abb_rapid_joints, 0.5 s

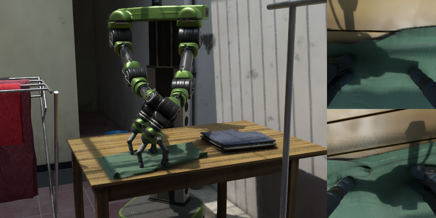R joints -44 52 31 -40 -85 -83, 600 180 822, 0 0 -100, -66 75 0, 77, tips 0 -48 147, 12 45 147, -12 47 148. L joints 12 43 48 36 -72 114, 741 303 823, 0 0 -100, 66 -75 0, 76, tips 0 48 147, 12 -46 148, -12 -46 148. Torso joints 590. Base. Camera 2090 966 1328, -90 -41 -18, -41 91 -1
T_ROB_R: MoveAbsJ [-43.9,51.8,30.6,-40.1,-85.4,-83.3], vmax, fine, tool0;
T_ROB_R: g_MoveTo 76.9;
T_ROB_R: Set_thumb [0.0,-47.9,146.5];
T_ROB_R: Set_index [11.5,45.2,147.4];
T_ROB_R: Set_middle [-11.5,47.0,147.7];
T_ROB_L: MoveAbsJ [12.3,42.9,47.7,36.0,-72.1,113.5], vmax, fine, tool0;
T_ROB_L: g_MoveTo 76.5;
T_ROB_L: Set_thumb [0.0,47.8,146.6];
T_ROB_L: Set_index [11.5,-45.8,148.0];
T_ROB_L: Set_middle [-11.5,-45.7,147.7];
Set_torso [589.7];
Set_base [0.0,0.0,0.0];

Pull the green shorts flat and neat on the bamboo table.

T_ROB_R: MoveAbsJ [-43.5,51.4,31.2,-40.1,-85.3,-83.7], vmax, fine, tool0;
T_ROB_R: g_MoveTo 116.1;
T_ROB_R: Set_thumb [0.0,-68.5,144.2];
T_ROB_R: Set_index [11.5,68.4,145.1];
T_ROB_R: Set_middle [-11.5,61.2,146.5];
T_ROB_L: MoveAbsJ [11.9,43.6,46.3,36.0,-71.3,113.5], vmax, fine, tool0;
T_ROB_L: g_MoveTo 108.8;
T_ROB_L: Set_thumb [0.0,63.0,145.5];
T_ROB_L: Set_index [11.5,-62.3,146.8];
T_ROB_L: Set_middle [-11.5,-62.4,146.5];
